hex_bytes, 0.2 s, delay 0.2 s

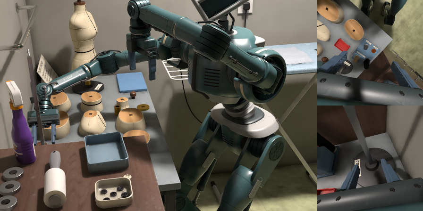R -434 782 1381, 12 58 -80, -99 0 -15, 54. L -68 514 1368, 0 100 0, 57 0 -82, 110. Base. Camera 872, -1 42 91, 100 3 0

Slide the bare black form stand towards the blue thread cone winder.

7C87FB8CF800800800830800800800800800800000800800800
